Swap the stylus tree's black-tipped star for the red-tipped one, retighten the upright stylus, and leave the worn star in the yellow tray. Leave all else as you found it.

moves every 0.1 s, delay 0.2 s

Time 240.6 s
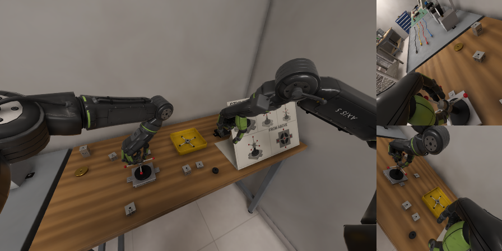C534 R533564335500600500433500574020t515522624i515572626m506543574r490540566l479539559e615545294 L453593337499600500586501550020t515471624i523436625m506436625r490460566l478461559e431526293

L499498499501491500500i500501499m500502499
Lt501488496i499505498m500505497r500500498l501500498
Lt503479492i498510496m500509495r500500497
Lt503478492m500509496l501499497
L499499499500509500500t502483494m500507497r500500497
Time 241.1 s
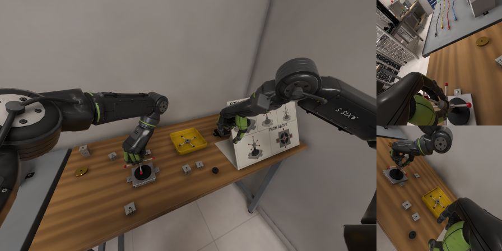C534 R533564334500600500433500574020t515522624i515572626m506543574r490540566l479539559e615545294 L453593337500600500567500574012t515467624i524440625m506441625r490460566l478461559e435525293

L499499499500524500500r500500497l501500498e490502499
L499499499500538500500r500500497l500500498
L499499499500548500500t502483494m500508497r500500497l500500498
L499499499500553500500t502480492i498511496m500509496l500500498
L499499499500554500500t502477491i498512496m499511496r500499497l500499498
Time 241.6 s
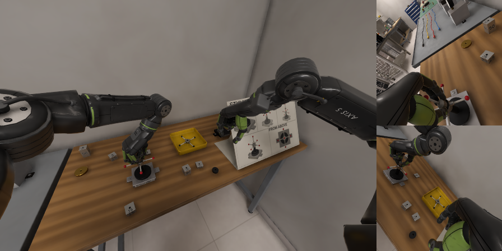C534 R533564335500600500433500574020t515522624i515572626m506543574r490540566l479539559e615545295 L454593337500600500588500548009t515466624i523440625m506442624r490460561l479460555e431525292

L499499499501554500500t503476490i498513496m499511495l500499498
L499499499501555500500l500499498e466489480
L499499499500555500500i498512495r499499499
L500499499500554500500
L500499499500554500500t502478491i498512495m500509496r499499499l500499499e456506474
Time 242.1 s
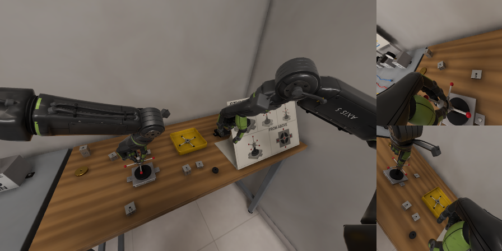C534 R533564335500600500433500574020t515522624i515572626m506543574r490540566l479539559e615545295 L454593337500600500587500451008t515465623i524441625m505443624r490459557l479459552e416517284

L500499499500555499500
L500499499500552499500e461514474
L500499499501546499500t502479492i498511496m500508496r500499499
L501499498501542500500
L501499498500539500500
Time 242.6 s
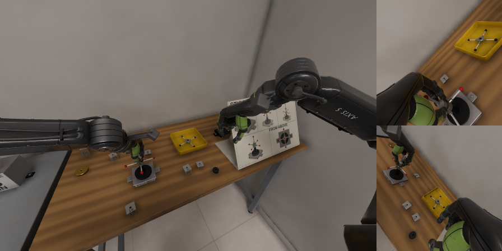C534 R533564335500600500433500574020t515522624i515572626m506543574r490540566l479539559e616545295 L454593337500600499514499401008t516465623i524441625m506443624r490458556l478458551e394521271

L501499499500537500500
L501499498500536499500t501480492e488528500
L501499498500537499500e490541506
L501499498500540500500e496550513
L501499498500541500500e504546517
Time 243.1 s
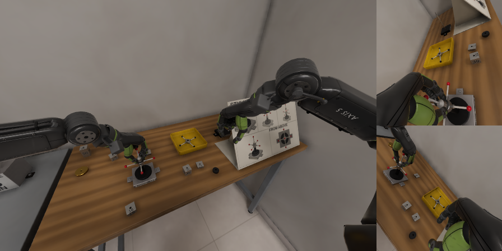C534 R533564335500600500433500574020t515522624i515572626m506543574r490540566l479539559e616545294 L454593337500600500438500422008t515465623i524441625m506443625r490457556l478458551e385532266

L501499497500541500500
L501499497500537500500t501485495i498509497m500506497
L501499497500525500500t501495498i499503499m500502499
L500499497499512500500t500501500i500499500m500499500
L500499497499505501500t500502500i500496500m500497500
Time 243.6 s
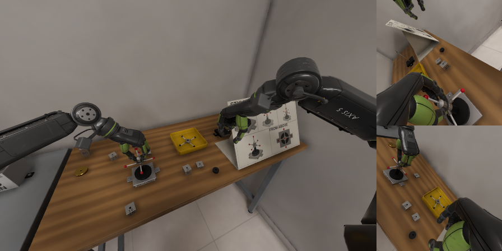C534 R533564334500600500433500574020t515522624i515572626m506543574r490540566l479539559e616545294 L453593337500600500403500477008t515465623i524441625m506443625r490457556l478458551e387551274

L500499497500499501500t500503500i500495500m500496500
L500500497500484501500i500497500
L499500498499469501500m500498500
L499499499500461500500t500501500m500498500r500501501l500501501e485482480
L499499499501459500500m500498500r500501502
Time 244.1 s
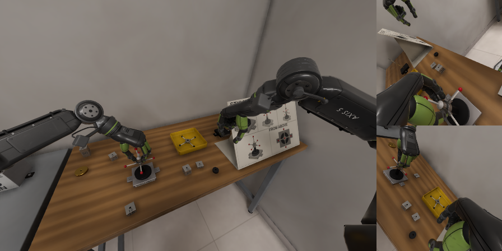C534 R533564334500600500433500574020t515522624i515572626m506543574r490540566l479539559e616545294 L454593337500600500401500484017t515469624i524436625m506438625r490457556l478458551e387552274

L500498498500460500500t500501500i500499500m500498500r500502506l501502505
L501499498500460499500t500501500r500501504l501501503
L500499499500460499500t500501501l501502504e504477498
L500499499500459500500t500501501r500500502l501502503e510474504
L500499499500458500500m501499500
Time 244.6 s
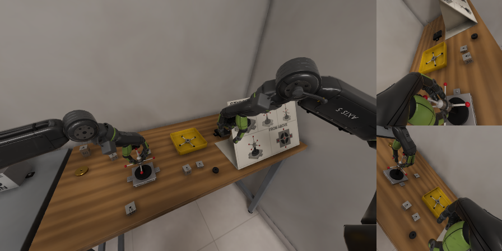C534 R533564335500600500433500574020t515522624i515572626m506543574r490540566l479539559e616545295 L454593337499600500432499427019t515470624i524436625m506436625r490459560l478460554e382541267

L501499500500457500500r500500502l500500502
L501499500500452500500r500500502e528484524
L500499500500447500500r500500502l500500501
L500498500500444501500r500500502l500500502e543487532
L500499499499444501500r500500502
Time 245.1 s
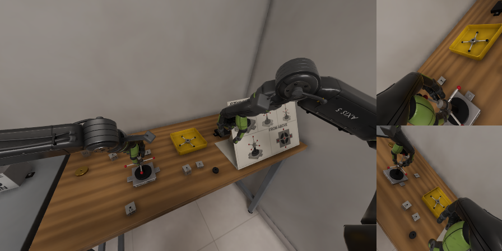C534 R533564335500600500433500574020t515522624i515572626m506543574r490540566l479539559e616545295 L454593337501600500514500401021t515471625i524435625m507435625r490460563l479461558e391531273

L500499499499444500500e544498528
L500500499499444500500
L500500498499444500500e545497520
L500500498499444500500e546488513
L499497499500444500500e542490510
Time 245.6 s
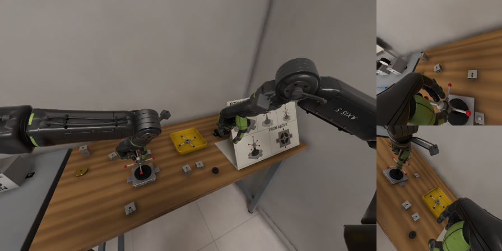C534 R533564335500600500433500574020t515522624i515572626m506543574r490540566l479539559e615545294 L454593338500600501592500461021t515471625i524435625m507435625r490460566l478461560e413529288

L500498498500446500500t500494500i500503501m500504501e535499509
L500499499500456500500
L499499499500467500500t500494500i500505500m500505500
L498500498499474499500t500499499i500502499m500501499e513501503
L499499498500485499500t501490497i499506498m499505498r500500499l501499499e514491499
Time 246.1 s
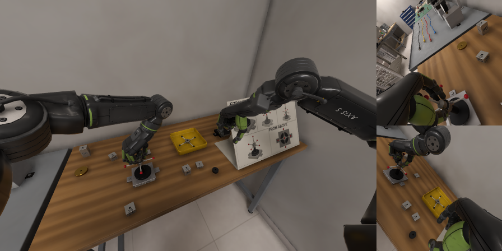C534 R533564335500600500433500574020t515522624i515572626m506543574r490540566l479539559e615545294 L454593338500600500584500555015t515467625i524437626m507437626r490460566l478461560e431526293

L499498499501495500500t503479492i498509497m499509496r500500497l501500497
Lt504472488i497513495m499513494
Lr500500497l501500497
L499499498500502500500t503474489i498513495r500500497l501499497
L499499498500514500500e493503500
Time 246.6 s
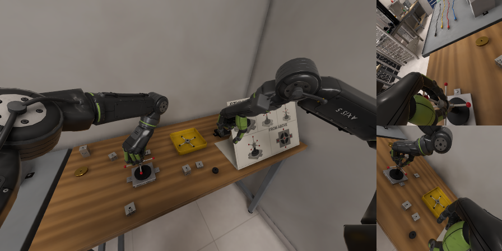C534 R533564334500600500433500574020t515522624i515572626m506543574r490540566l479539559e615545294 L453593338500600500567500574009t515465624i524440625m506441624r490460563l479461557e435525293

L499498498500530500500r500500497l500500498
L499499498500543500500t502475490l500500498
L499499498500551500500t502476491i497511496m500510496r500499497l500500498
L499499498500555500500e475487487
L499499498500555500500t502478491i498510496m500509496r500499498l500499498
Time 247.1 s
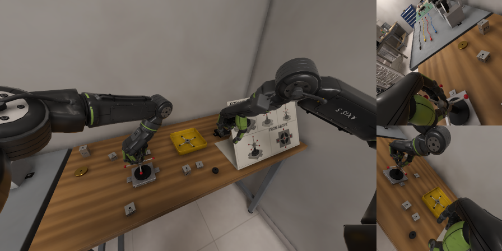C534 R533564334500600500433500574020t515522624i515572626m506543574r490540566l479539559e615545294 L454593337500600500591500543008t515465624i524441625m506441624r490460559l479461554e431523292

L499499499500555500500t502479492m500508496r500499498
L499499499500555500500t501481493i499510497
L499499499501555499500i498509497r499499499l500499499e459496477
L499499499501555499500i498508497m499507497r499498499
L499499499500555500500t502482493l500499500e456507473
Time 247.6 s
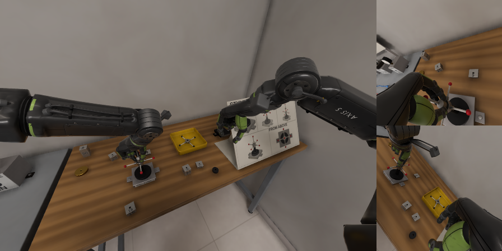C534 R533564335500600500433500574020t515522624i515572626m506543574r490540566l479539559e615545295 L454593337499600499583500444009t515465624i524441625m506441625r490458556l479459551e414518283

L499499499500554500500t502483494i498508497r500499500
L499499499500549499500
L499499499501544499500t502481493i498509497m500508496e472515480
L499499499501541499500i498510497m500509496
L499499499500538499500t501480492
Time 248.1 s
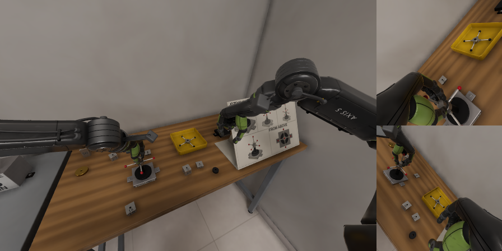C534 R533564335500600500433500574020t515522624i515572626m506543574r490540566l479539559e616545295 L454593337499600499499499400009t514465624i524441625m506441625r490457556l478458551e393522270

L500499499500536499500
L500499499501536500500t501481493e489532502
L499499499501537500500
L499499499500535500500t501487496i499506498m500506498
L500499499500524500500t500496499i500502499m500502499
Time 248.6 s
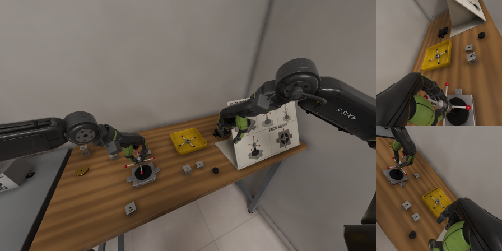C534 R533564335500600500433500574020t515522624i515572626m506543574r490540566l479539559e616545294 L454593337500600500434500425009t514465624i524441625m506441625r490457556l478458551e384533266

L500499498500511500500t500501500i500499500m500499500
L500499498500504500500t500503500i500497500m500496500
L500499498500497500500t500504500i500495500m500495500
L500499499500482500500
L499499499500468500500t500503500m500499500r500501501l500500501
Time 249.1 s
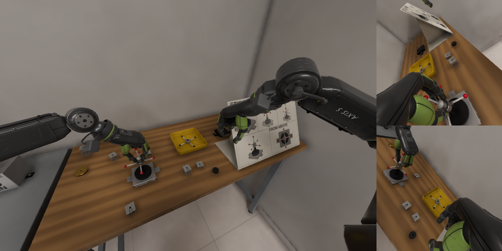C534 R533564335500600500433500574020t515522624i515572626m506543574r490540566l479539559e616545294 L454593337500600500411500454013t513467624i524439625m506439625r490457556l478458551e384542269

L500499499501464500500t501502500r500502503l500502504e503470492
L501499499501464500500m501500500r500503505l500501503
L501499499500464500500r500502506l501502505e510479502
L500499499500462500500r500500504l501500503
L500499499500459500500t501500500m500499500r500500504l500500503
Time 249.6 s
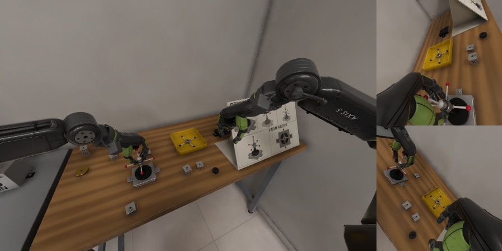C534 R533564335500600500433500574020t515522624i515572626m506543574r490540566l479539559e616545295 L454593337500600500446500416020t514471624i524435625m506436625r490459559l478460554e385531266

L500498499500456500500r500500502l500500502
L500499499500451500500r500500502
L501499500500446500500r500500502e541486529
L501499500500444500500l501500501
L500499500499444501500e547494528
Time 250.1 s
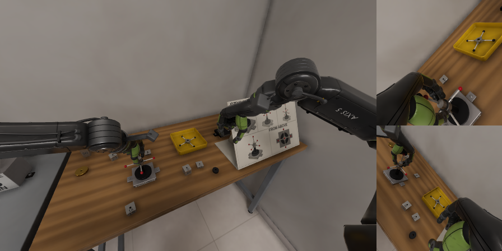C534 R533564335500600500433500574020t515522624i515572626m506543574r490540566l479539559e616545295 L454593337500600500521500402021t515471624i524435625m506435625r490460565l478460558e395523273

L499499499499444500500
L499499498499444500500l500501501
L500499498499444500500e537510521
L500500498499444500500
L500500498499444500500e533508513
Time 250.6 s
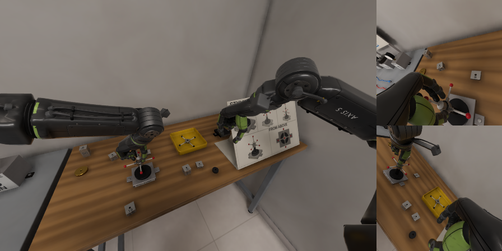C534 R533564335500600500433500574020t515522624i515572626m506543574r490540566l479539559e615545295 L453592338500600501595500469021t515471624i524435625m506435625r490460566l479461559e417522287

L499500498499449500500t500495500i500504500m500504500e529505509
L500497499500461500500
L499499499500472500500t500495500i499505500m500504500
L499500499500479500500t500496500i499504500m500504500e514499501
L499499499501488500500t500498499i499501500m500501500
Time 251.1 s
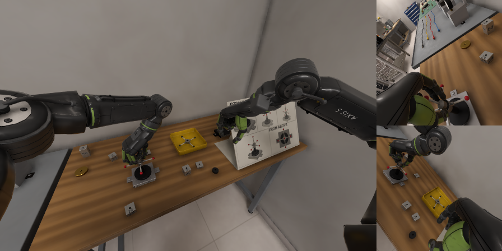C534 R533564334500600500433500574020t515522624i515572626m506543574r490540566l479539559e615545294 L453593337500600500581500559015t515468624i524438625m506438625r490460566l479461560e432526293

Lt502487496i499505498m500504498r500500498l500499498
L499499498500500499500t503478491i498510496m499509495r500500497l501500497
Lt504474489i498513495m499511494l501499497
L499499498500505500500r500500497l501499497
L499499498500519500500t504475490i498514495m500510496r500500497e492502500
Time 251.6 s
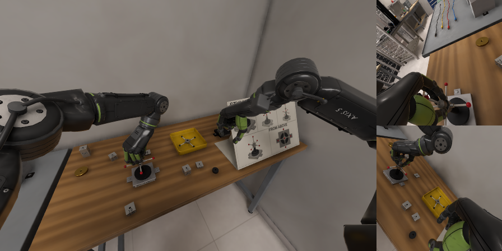C534 R533564334500600500433500574020t515522624i515572626m506543574r490540566l479539559e615545294 L454593338500600500567500574010t514465624i524440625m506441624r490460565l479461558e435526293

L499498498500534500500r500500497l500500498
L498499498500546500500r500500497l500500498
L499499499501552500500
L499499499500554500500t503478491i497511496m500508497r500499497l500499498
L499499499500555500500t503479492m500507497l500499498
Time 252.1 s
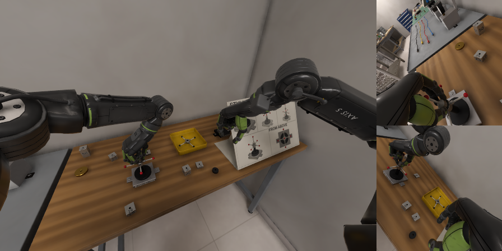C534 R533564334500600500433500574020t515522624i515572626m506543574r490540566l479539559e615545294 L454593337500600500593500537008t515465624i524441625m506442624r490460560l479460554e430523292

L499499499500554500500t503481493i497510496r500499498
L499499499500555500500i498510496m500506497r500499498l500499498
L499499499500555499500t503482493e458498476
L500499499501554499500t502482493r499499499
L500499499501554500500t502481493i498511496r499498499e457510473
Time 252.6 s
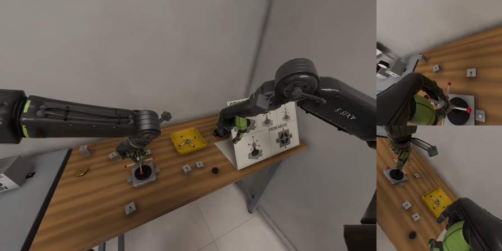C534 R533564335500600500433500574020t515522624i515572626m506543574r490540566l479539559e615545295 L454593337500600499585500448009t515465624i523440625m506442624r490459557l478459552e413518283

L500499499500553500500t502479492m500507497
L500499499500548500500t503478491i498512495m500508496e467515477
L501499499500543499500
L501499499500540499500
L501499499501538499500
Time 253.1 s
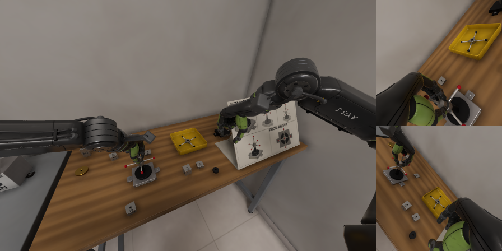C534 R533564335500600500433500574020t515522624i515572626m506543574r490540566l479539559e616545295 L454593337499600499494499400008t515464624i524441625m506441624r490457556l478458550e392522269

L501499499501536500500
L501499498500536500500t504477490m500509496e491531504
L501499498500538500500
L501499498500533499500t502487496i498507498m500505498
L501499498500519500500t500499500i500501500m500501500
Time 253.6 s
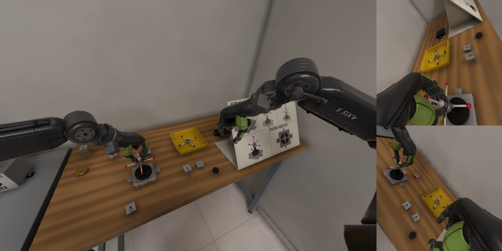C534 R533564335500600500433500574020t515522624i515572626m506543574r490540566l479539559e616545294 L454593337500600500431500428008t514464624i524441625m506441624r490457556l478458550e384534266

L502499497500508500500t500502500i500498500m500498500
L501499497t500504500i500496500m500496500
L500499498499493500500m500496500
L500500499499478501500i500498500
L500499499500467501500t500502500r500501501l500501501e501473491
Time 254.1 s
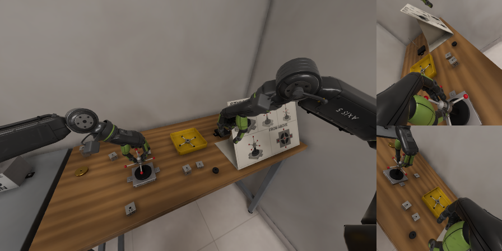C534 R533564335500600500433500574020t515522624i515572626m506543574r490540566l479539559e616545294 L454593337501600501412501453014t514468624i524439625m506439625r490457556l478458550e384542269

L500499498500463500500i500499500m500499500r500501502l501503503
L500499498500464500500t500502500r500502506l500501504
L500499499500463500500m500499500r500501504l501502504e510483504
L500499500500461500500i499499500r500501506l501501505
L500499500500459500500r500501505
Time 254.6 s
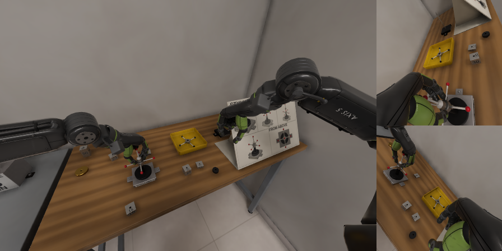C534 R533564335500600500433500574020t515522624i515572626m506543574r490540566l479539559e616545295 L454593337500600500449499414019t514471624i524436625m506436625r490458558l478460553e385530266

L500499499500455500500l500499503
L501499499500449500500l500500502e536484526
L501499500500445500500r500500501
L500498500500444501500e547490529
L500499499500444501500
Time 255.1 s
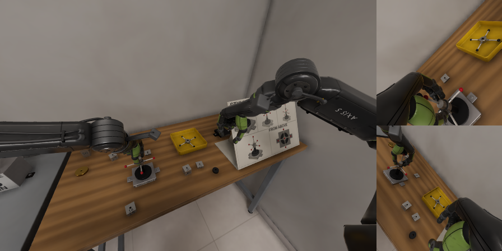C534 R533564335500600500433500574020t515522624i515572626m506543574r490540566l479539559e616545295 L454593337500600500528499404021t514471624i523435625m506435625r490460565l478461559e397523274

L500499498500444500500e544502525
L499500498499444500500
L499500499499444500500
L500500498499444499500e532514517
L499500498499445499500e533505511
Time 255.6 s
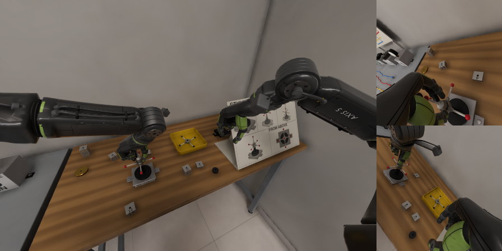C534 R533564335500600500433500574020t515522624i515572626m506543574r490540566l479539559e615545295 L453593338500600501597500475021t514471624i523435625m506435625r490460566l479461559e419522288

L499499499500453500500t501496500i500504500m500504500
L500498499500464500500
L499499498499472500500i500504500e511505503
L499499498500482500500t500497500i500504500m500504500e515494500
L499498499501492500500t500501500i501500500m500499500
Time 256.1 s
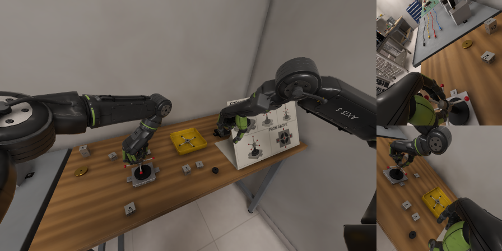C534 R533564335500600500433500574020t515522624i515572626m506543574r490540566l479539559e615545294 L453593338500600500579500562015t515468624i523438625m506438625r490460566l479461559e432527293

Lt501490497i499504498m500504498r500500499l500499499
L499499499t502480493i498509497m499508496r500500497l501499498
Lt503474490i498512496m499512495l501499497
L499499498500510500500t503476490i498512496m499510495r500500497e496501500
L499499498500526500500t503476490i498513495m500511495r500500497l501500498e489500499
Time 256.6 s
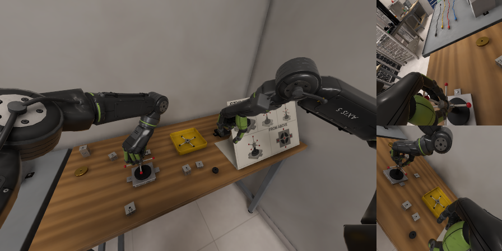C534 R533564335500600500433500574020t515522624i515572626m506543574r490540566l479539559e615545294 L453593338500600500567500574010t515466623i523440625m506441624r490460565l478461558e435526293

L499499498500540500500l500500498
L499499499500549500500r500500497l500500498
L499499499500553500500l500500498
L499499499500554500500r500499497l500499498
L499499499500555500500
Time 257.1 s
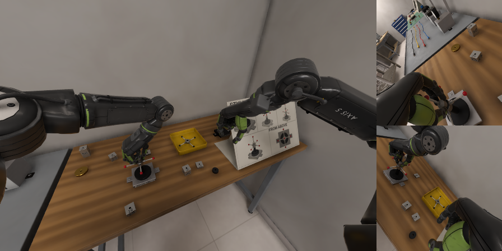C534 R533564334500600500433500574020t515522624i515572626m506543574r490540566l479539559e615545294 L454593337500600500596500529008t515465623i524441625m506442624r490460561l479460555e429523291

L499499499501555499500
L500499499501554499500t502476490r500499498l500499498e461495478
L500499499500554500500
L500499499500555500500e457506474
L500500499500554500500r500499499
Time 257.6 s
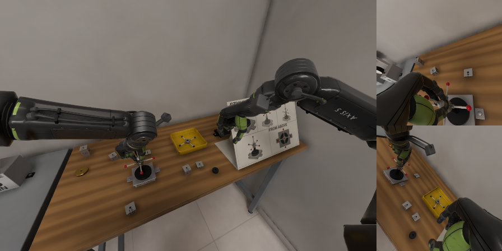C534 R533564335500600500433500574020t515522624i515572626m506543574r490540566l479539559e616545295 L454593337500600500574500433008t515465623i524441625m506441624r490459558l478459552e411517282

L500499499500551500500e463515475
L500499499500545499500
L500499499500542499500
L500499498501539499500e483515489
L501499498501537499500
